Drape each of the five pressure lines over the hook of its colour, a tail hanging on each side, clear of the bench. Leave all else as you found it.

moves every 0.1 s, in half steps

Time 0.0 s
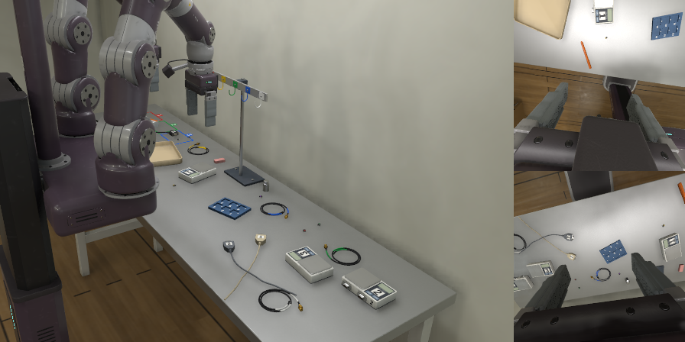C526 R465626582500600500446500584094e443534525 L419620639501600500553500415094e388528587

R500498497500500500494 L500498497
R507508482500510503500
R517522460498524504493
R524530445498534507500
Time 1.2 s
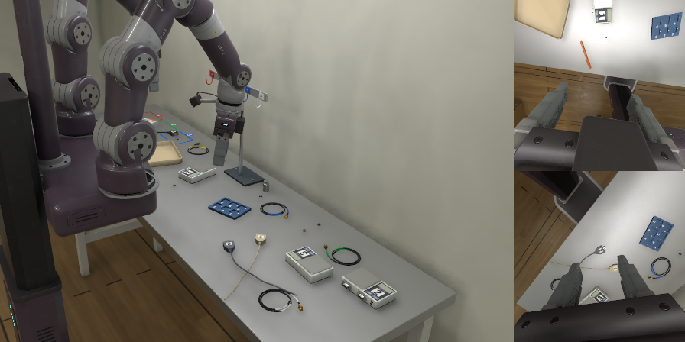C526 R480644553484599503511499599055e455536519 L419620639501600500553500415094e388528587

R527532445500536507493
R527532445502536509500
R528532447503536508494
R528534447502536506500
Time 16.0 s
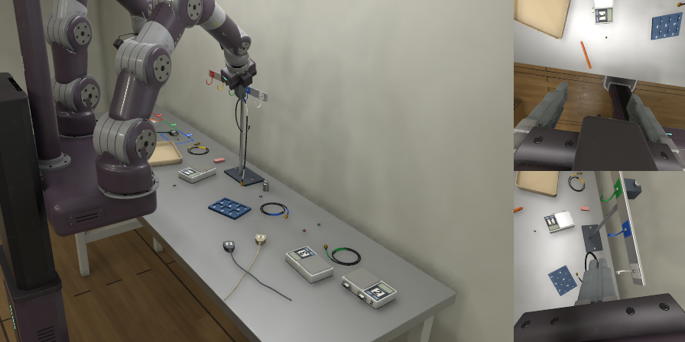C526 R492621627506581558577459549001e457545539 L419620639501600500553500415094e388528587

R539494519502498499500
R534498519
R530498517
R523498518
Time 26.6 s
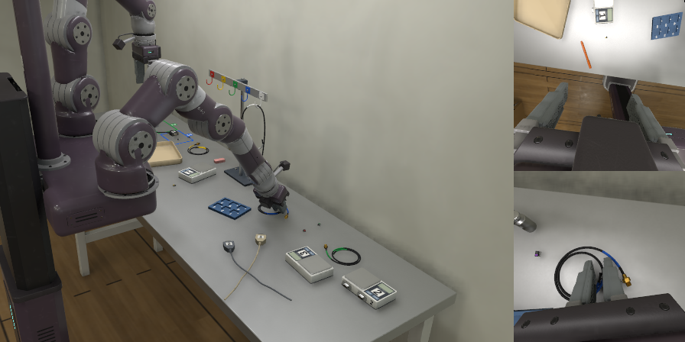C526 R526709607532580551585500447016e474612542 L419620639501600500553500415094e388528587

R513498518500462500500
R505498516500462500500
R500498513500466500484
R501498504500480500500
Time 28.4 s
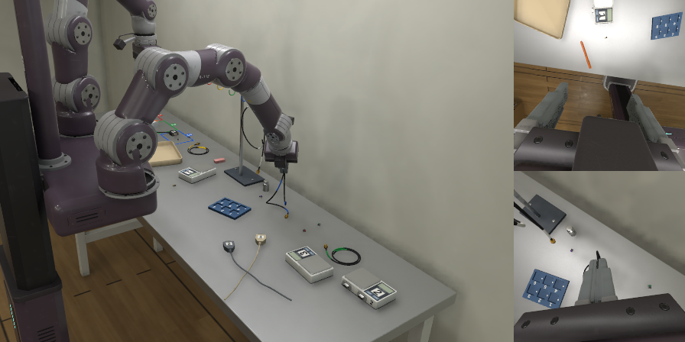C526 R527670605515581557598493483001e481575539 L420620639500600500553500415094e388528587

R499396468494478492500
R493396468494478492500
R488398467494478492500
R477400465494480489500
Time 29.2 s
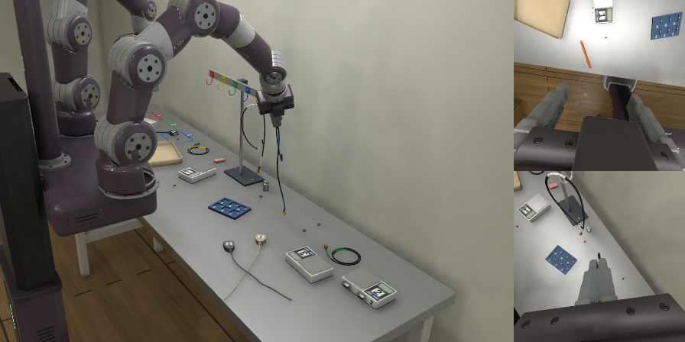C526 R516629595510582556596478515001e465545524 L419620639500600500553500415094e388528587

R426454555497478490500
R429472572497478490500
R434480582498480491500
R437488587500480490500
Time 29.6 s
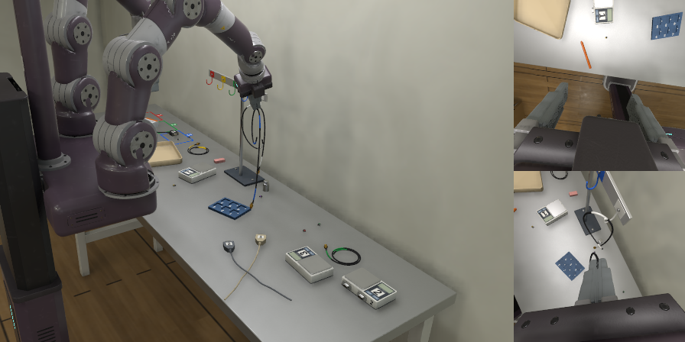C526 R501622609508583555591471530001e458542528 L419620639500600500553500415094e388528587

R437492587502480489500
R437492587502480489500
R437490587503480490500
R438492588503480490500
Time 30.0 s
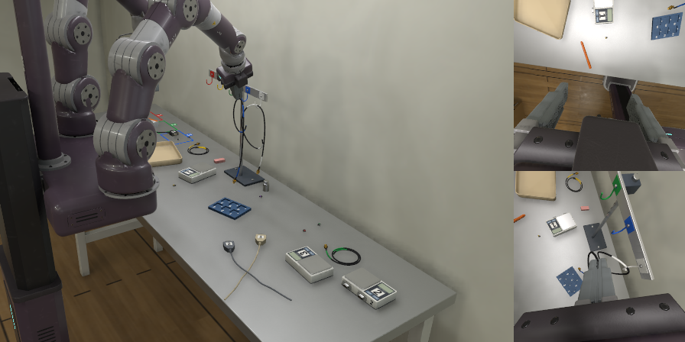C526 R487621628507582557583464543001e454545538 L419620639500600500553500415094e388528587

R444492582503480490500
R463494550502488493500
R486496515503496498500
hold
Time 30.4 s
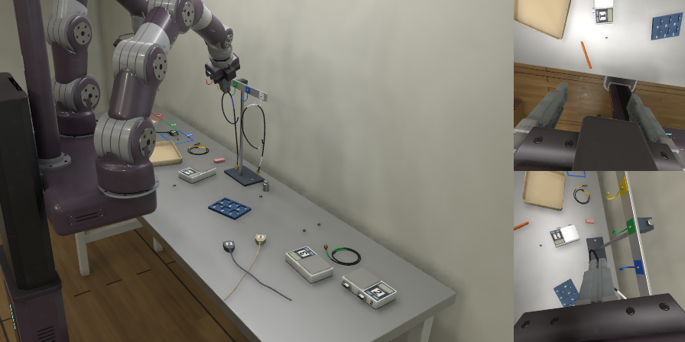C526 R479621640506582558577459550001e452549545 L419620640501600500553500415094e388528587

hold
hold
hold
R497498500
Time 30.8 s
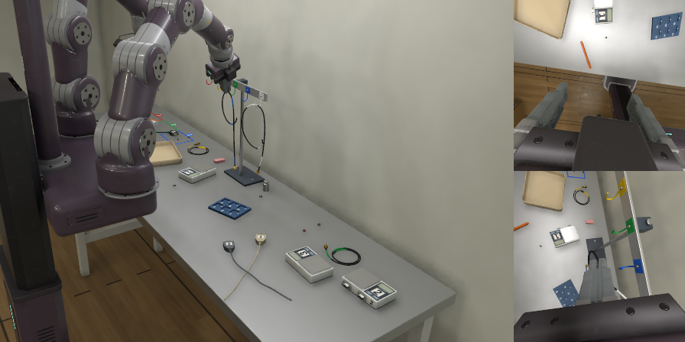C526 R479620640505581558577459550001e452549545 L419620639501600500553500415094e388528587

hold
hold
hold
R500498497
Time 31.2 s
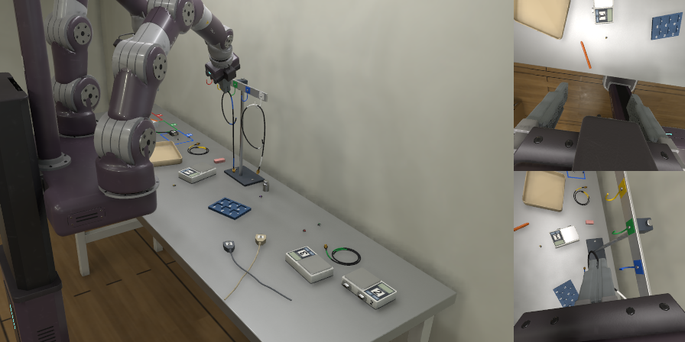C526 R479620640505581558577459550001e452549545 L419620639501600500553500415094e388528587

hold
hold
hold
hold
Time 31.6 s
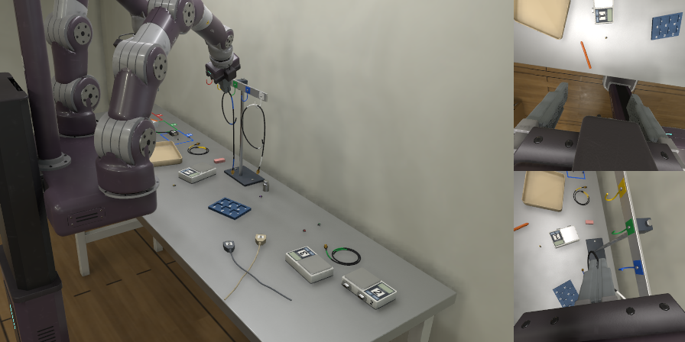C526 R479620640505581558577459550001e452549545 L419620639501600500553500415094e388528587

hold
hold
hold
hold
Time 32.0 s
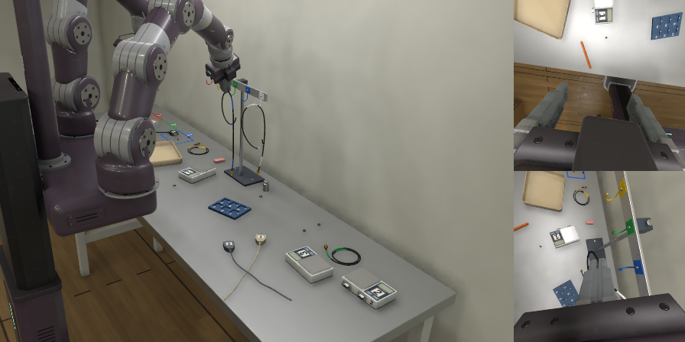C526 R479620640505581558577459550001e452549545 L419620639501600500553500415094e388528587

hold
hold
hold
hold
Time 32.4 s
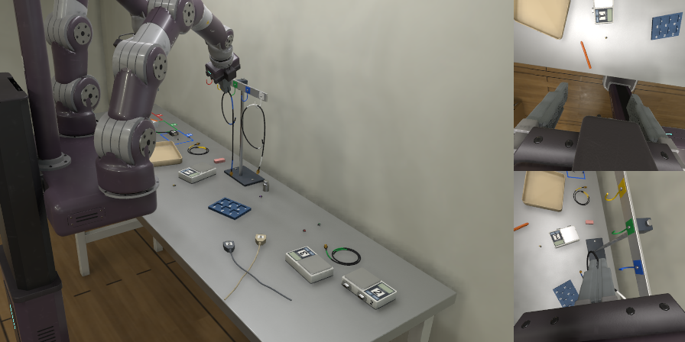C526 R479620640505581558577459550001e452549545 L419620639501600500553500415094e388528587

hold
hold
hold
hold
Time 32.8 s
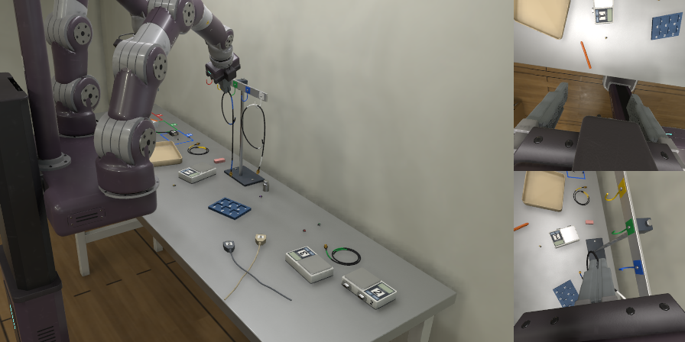C526 R479620640505581558577459550001e452549545 L419620639501600500553500415094e388528587

hold
hold
hold
hold
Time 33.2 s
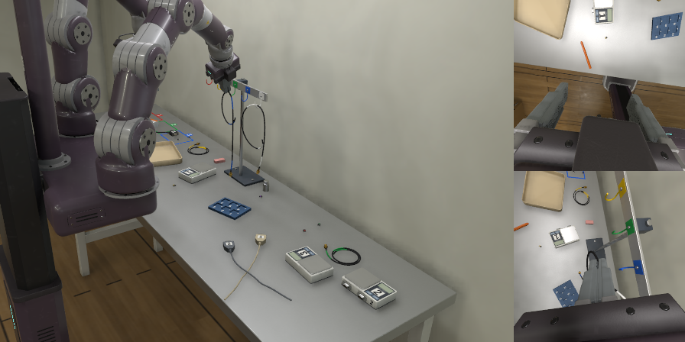C526 R479620640505581558577459550001e452549545 L419620639501600500553500415094e388528587

hold
hold
R502498499
R517498512500502500500
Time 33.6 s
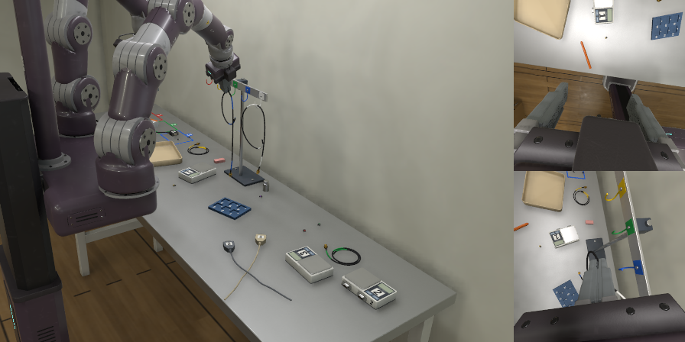C526 R479620640505581558577459550001e452549545 L419620639501600500553500415094e388528587

R535500527499506498500
R540502527
R538500524500504500500
R534498519
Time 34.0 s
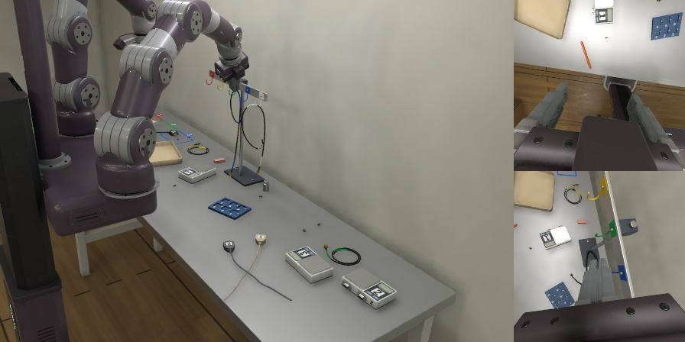C526 R487621647507582557578460548001e456555551 L420620639501600500553500415094e388528587

R530500517
R512504519
R491514522
R481520522
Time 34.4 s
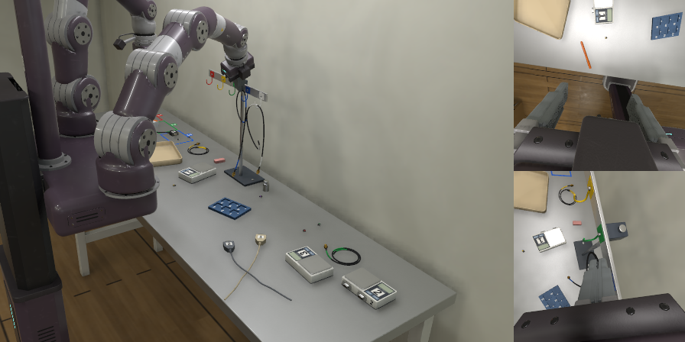C526 R489623652508582557578460547001e458561556 L420620639501600500553500415094e388528587

R480526517
R482528509
R482530499
R484530495
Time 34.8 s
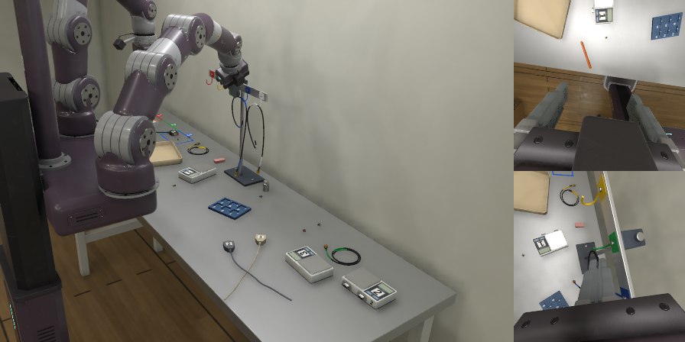C526 R485629654508582557578459547001e457564558 L419620639501600500553500415094e388528587

R482532493
R484534492
R486536491
R486536491
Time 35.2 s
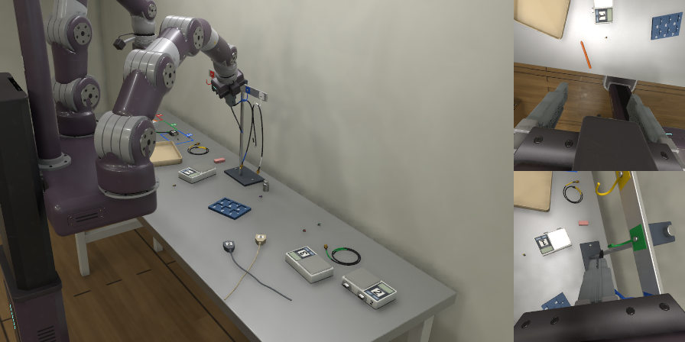C526 R482637653508581557578459547001e456565559 L419620639501600500553500415094e388528587

R488532491500500500510
R490518493500500500507
R494504495
R495498494500500500507
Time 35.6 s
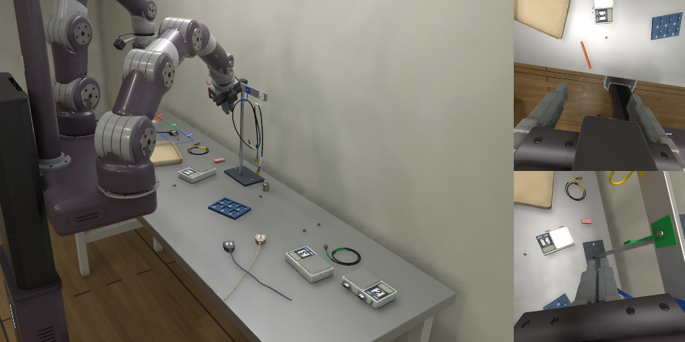C526 R480642652508582557578459547006e455566559 L419620639501600500553500415094e388528587

hold
hold
hold
hold
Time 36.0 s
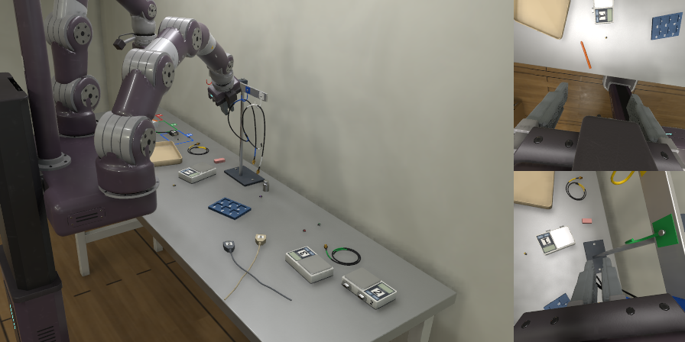C526 R480642652508582557578459547013e455565559 L419620639501600500553500415094e388528587

hold
R499498496
R498498494
hold
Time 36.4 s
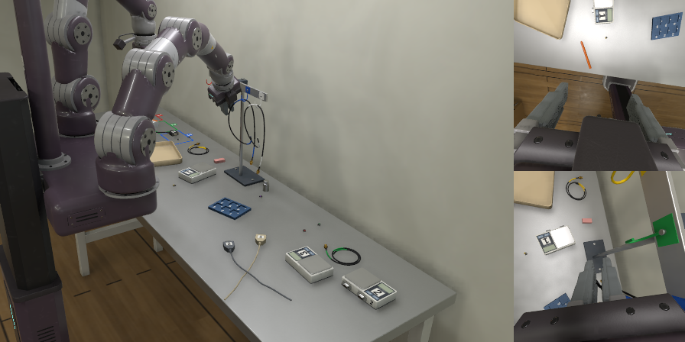C526 R480642652508582557578459547013e455565559 L419620639501600500553500415094e388528587

hold
hold
hold
hold
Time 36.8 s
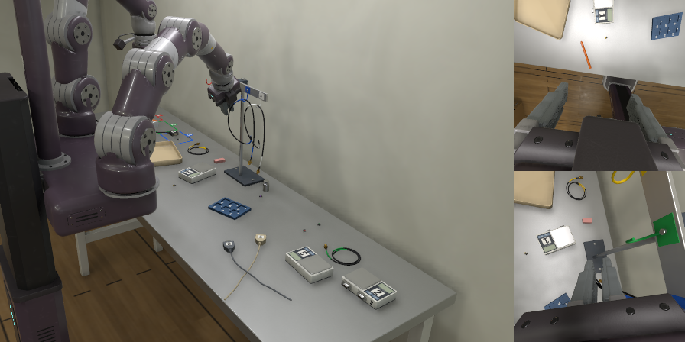C526 R480642652508582557578459547013e455565559 L419620639501600500553500415094e388528587

hold
hold
hold
hold
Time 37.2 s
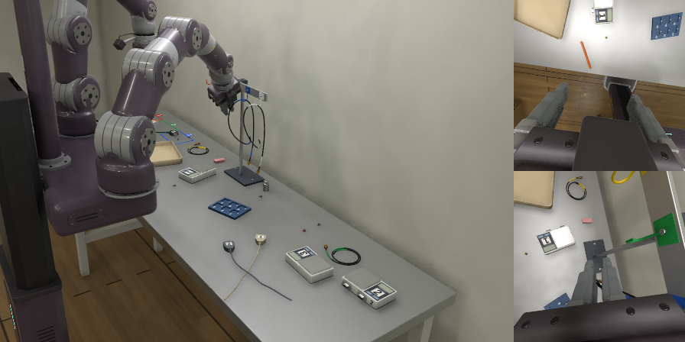C526 R480642652508582557578459547013e455565559 L419620639501600500553500415094e388528587

hold
hold
hold
hold
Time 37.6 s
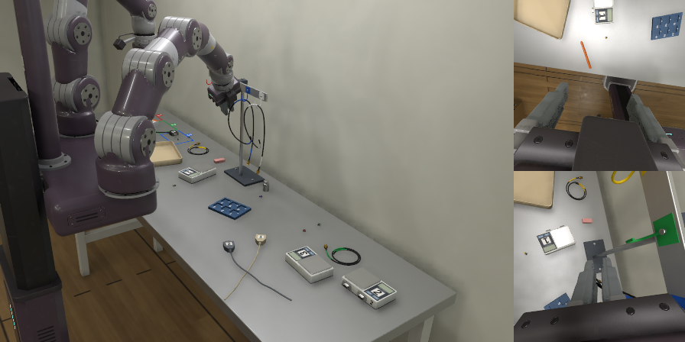C526 R480642652508582557578459547013e455565559 L419620639501600500553500415094e388528587

hold
hold
hold
R490476490
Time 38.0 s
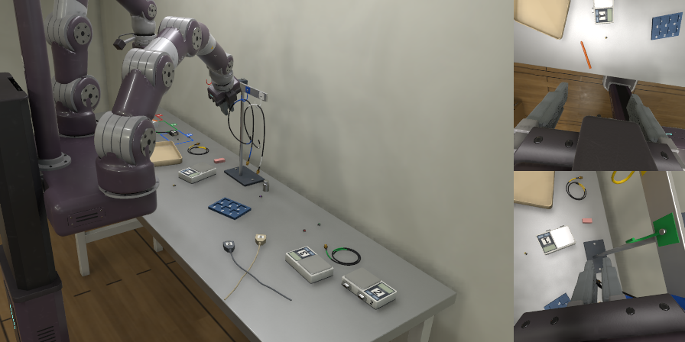C526 R480642652508582557578459547013e455565559 L419620639501600500553500415094e388528587

R477456479
R463454460498500501500
R459468441495502504500
R483498420492506509500
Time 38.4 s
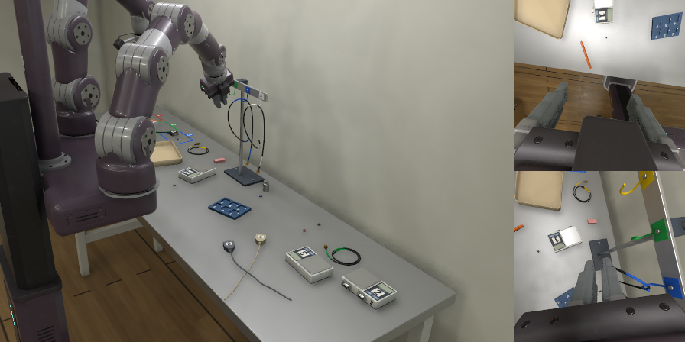C526 R473634644508582556579460547013e451555552 L419620639501600500553500415094e388528587

R514526408487508512500
R533540403484510515500
R536542401484512515503
R534542402486514515500
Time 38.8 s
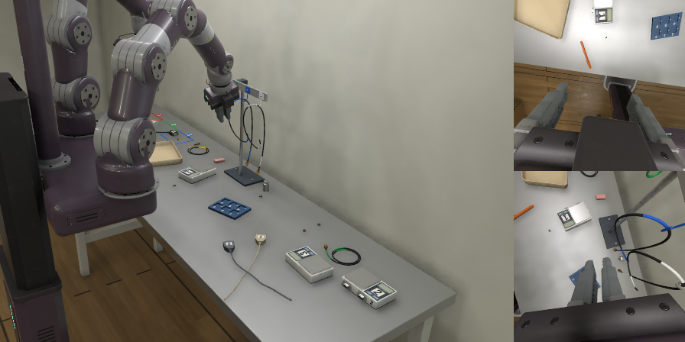C526 R479641624503588548585473544016e454551544 L420620639501600500553500415094e388528587

R533540403488514514500
R534540402489516516500
R537540403489518516500
R541542405492520516500
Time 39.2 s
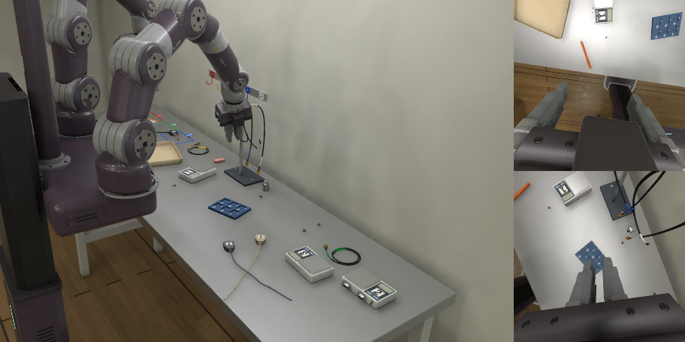C526 R487650605499591541592486535016e460550537 L419620639501600500553500415094e388528587

R546542408494522515500
R553540413495524514500
R556540418498526514503
R562540422501526512500
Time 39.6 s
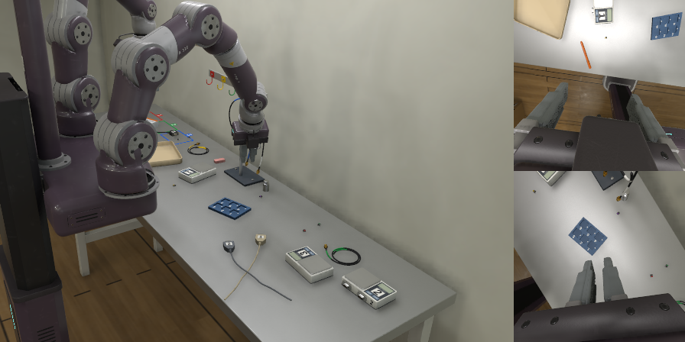C526 R499659587495592539598497519019e469554531 L420620639501600500553500415094e388528587

R567540425503526508500
R570538430505526506500
R575538434506526505500
R579538436507526502500
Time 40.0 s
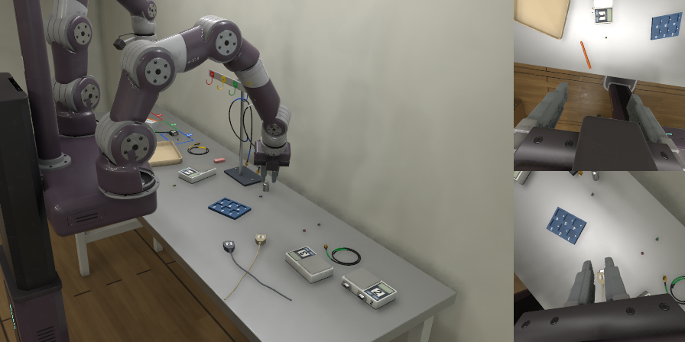C526 R515667572497590543600504500019e480560525 L420620639501600500553500415094e388528587

R581536438507526500500
R579536439510526497500
R578538437512524496500
R578540437511522494500
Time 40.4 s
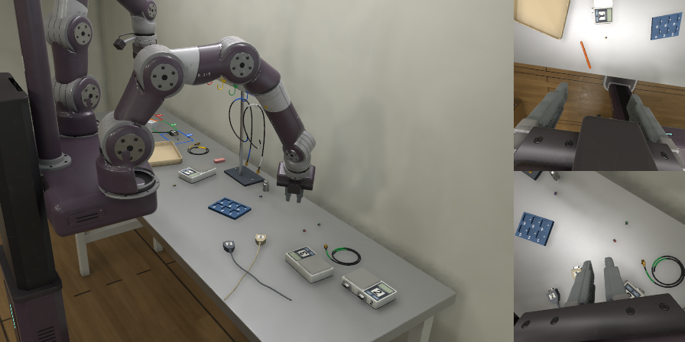C526 R533676560505587549598505482019e490570516 L420620639501600500553500415094e388528587

R578542437510522493500
R573546438508522491500
R569550436508520491500
R563556433508520491500
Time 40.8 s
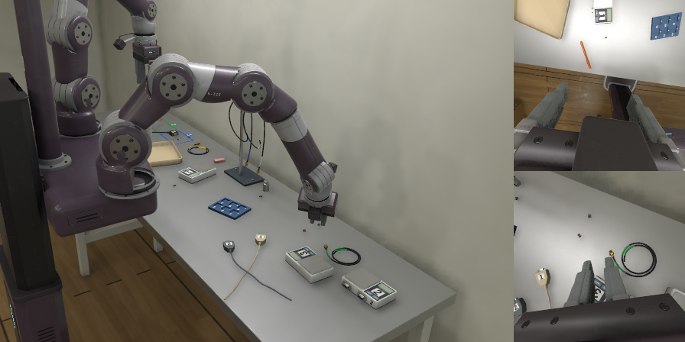C526 R549686547516583554595502468019e498583508 L420620639501600500553500415094e388528587

R555556437508520491500
R533536461
hold
hold
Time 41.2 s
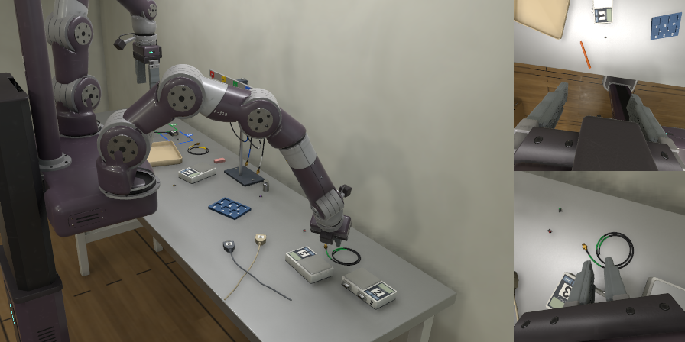C526 R557694538523580556592501460019e501592502 L420620639500600500553500415094e388528587

R497496500499502498500
R497498500
hold
hold
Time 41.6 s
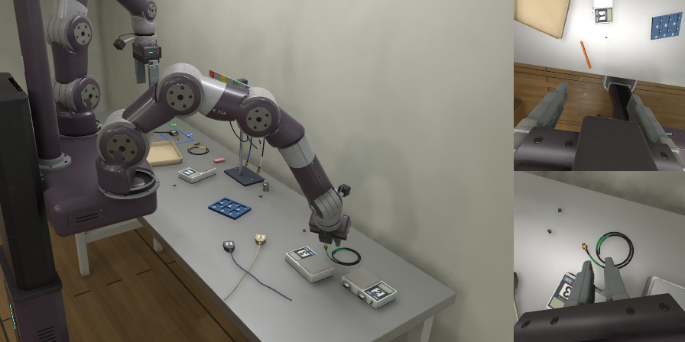C526 R557694538524580555591500459019e501592502 L420620639501600500553500415094e388528587

hold
R498498501
R497498502
hold
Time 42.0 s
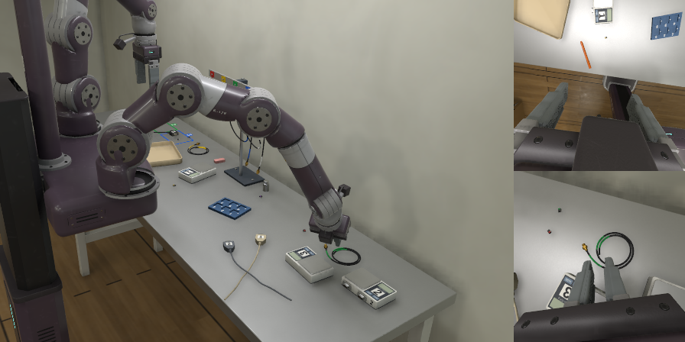C526 R557694539524580555591500459019e501592502 L420620639500600500553500415094e388528587

hold
hold
R511512524
R523528551
R523536558500500497500
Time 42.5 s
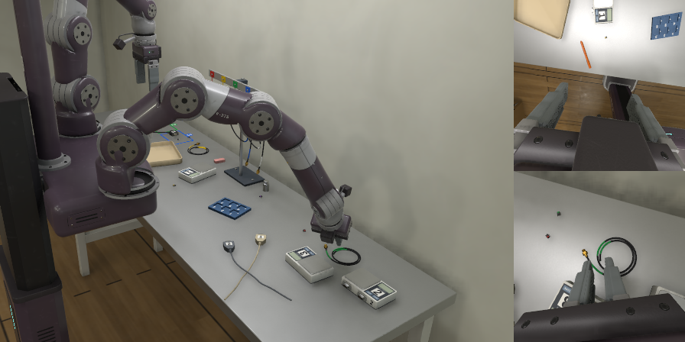C526 R559697544524580555591501459019e503596506 L419620639501600500553500415094e388528587

R520536550500500497500
R513536530
R504532512
R500518503
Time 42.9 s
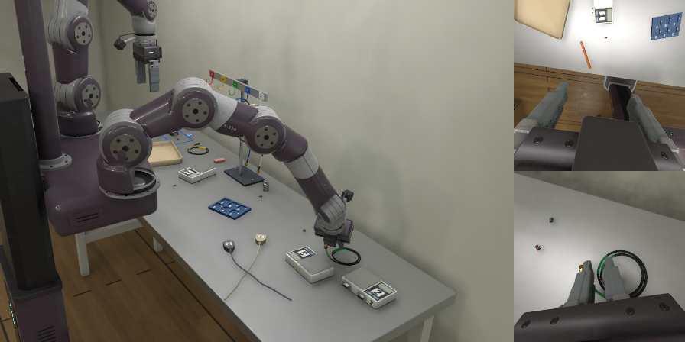C526 R562705551524580555592500460019e504606510 L420620639501600500553500415094e388528587

hold
hold
hold
R497500500500498500500
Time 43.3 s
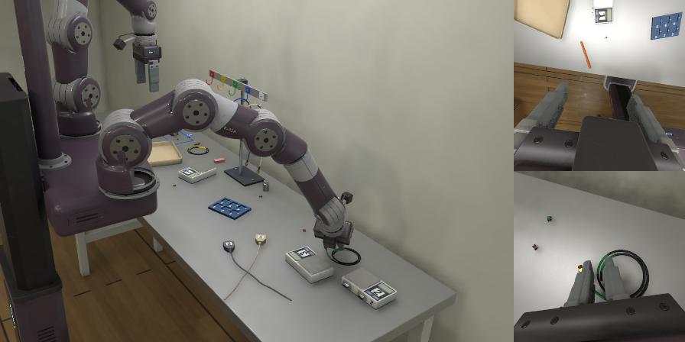C526 R562706552525580555592500460019e504607510 L420620639501600500553500415094e388528587

R497502500500496500500
R498504501
R498504501
R497506500
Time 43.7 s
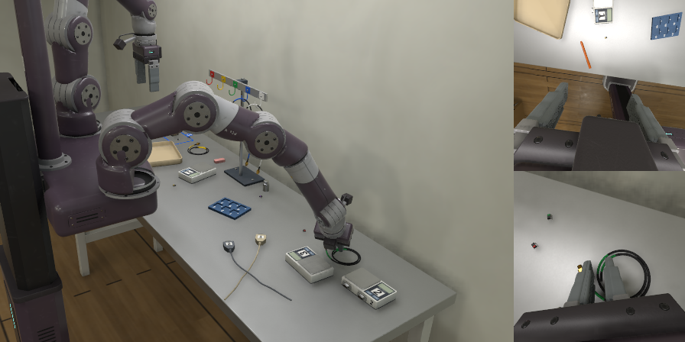C526 R562708552524580556592500461019e505608510 L420620639500600500553500415094e388528587

R497506500
R497506500
R499506498
R499506498
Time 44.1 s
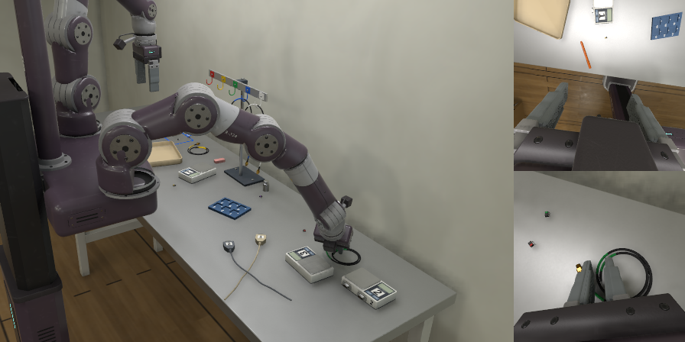C526 R562709552524580556592500461019e505610510 L420620639501600500553500415094e388528587

R497506500
R497498500
hold
hold
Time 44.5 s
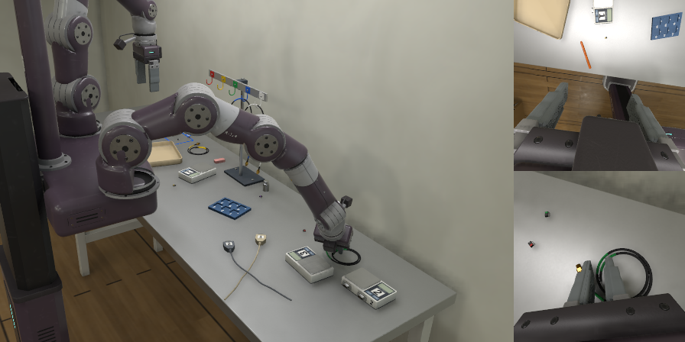C526 R562709552524580556592500461019e505610510 L420620639500600500553500415094e388528587

hold
hold
hold
R500496500
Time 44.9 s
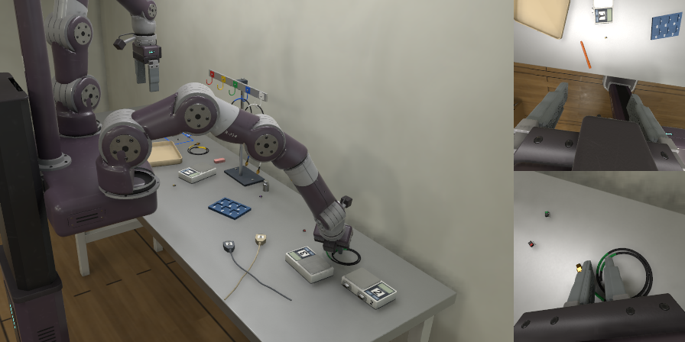C526 R562709552524580556592500461019e505610510 L420620639501600500553500415094e388528587

R503494500500500500497
R512496503500502500500
R519498506500504500500
R503498500500490500500
